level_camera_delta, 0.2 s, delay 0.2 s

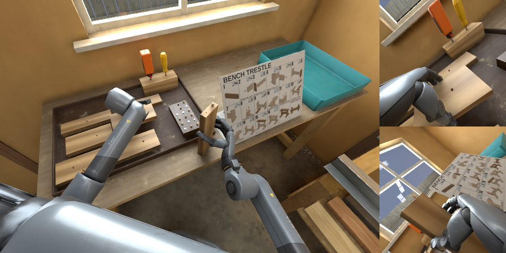R 63 494 365, -78 -2 63, 63 -1 78, 63, tips 17 7 124, 27 87 125, 6 87 125, -16 87 121. L -253 594 501, 1 100 0, 41 0 -91, 84, tips 16 4 124, 28 -96 125, 6 -97 125, -17 -97 121. Base. Camera 1499, 0 80 60, 100 0 0

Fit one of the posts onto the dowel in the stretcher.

R501506500498500500485t504548487i500472496m500483498r498493500 L538449486500539500485t504450497i498530499m500517499r501509501
